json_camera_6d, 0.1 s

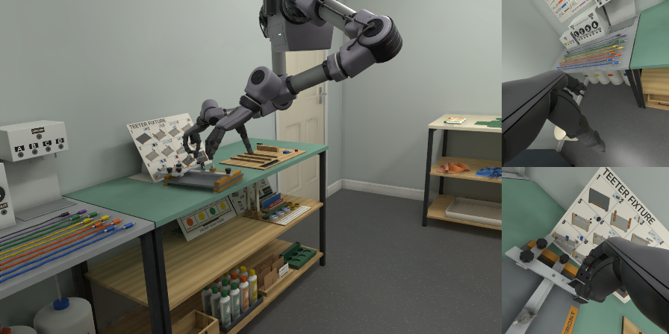R -270 -74 1909, 5 96 26, -89 -8 45, 25, tips 15 26 124, 22 66 125, 5 67 125, -12 42 56, -28 40 51. L -59 -42 1185, 4 97 26, 98 -8 15, 96, tips 15 12 123, 26 -105 124, 5 -106 125, -16 -106 122, -40 -102 103. Base. Camera 541, -4 -97 -26
{"right": {"position": [-0.270, -0.074, 1.909], "rotation": [-0.457, 0.256, -0.852, -0.888, -0.080, 0.453], "gripper": 0.025, "thumb": [0.015, 0.026, 0.124], "index": [0.022, 0.066, 0.125], "middle": [0.005, 0.067, 0.125], "ring": [-0.012, 0.042, 0.056], "little": [-0.028, 0.040, 0.051]}, "left": {"position": [-0.059, -0.042, 1.185], "rotation": [-0.168, -0.248, 0.954, 0.985, -0.084, 0.152], "gripper": 0.096, "thumb": [0.015, 0.012, 0.123], "index": [0.026, -0.105, 0.124], "middle": [0.005, -0.106, 0.125], "ring": [-0.016, -0.106, 0.122], "little": [-0.040, -0.102, 0.103]}, "base": [0.000, 0.000, 0.000]}

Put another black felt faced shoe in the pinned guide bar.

{"right": {"position": [-0.273, -0.042, 1.905], "rotation": [-0.458, 0.254, -0.852, -0.888, -0.080, 0.454], "gripper": 0.010, "thumb": [0.017, 0.043, 0.119], "index": [0.021, 0.057, 0.122], "middle": [0.005, 0.059, 0.122], "ring": [-0.011, 0.041, 0.057], "little": [-0.027, 0.040, 0.051]}, "left": {"position": [-0.059, -0.042, 1.184], "rotation": [-0.168, -0.248, 0.954, 0.985, -0.084, 0.152], "gripper": 0.096, "thumb": [0.015, 0.012, 0.123], "index": [0.026, -0.105, 0.124], "middle": [0.005, -0.106, 0.125], "ring": [-0.016, -0.106, 0.122], "little": [-0.040, -0.102, 0.103]}, "base": [0.000, 0.000, 0.000]}
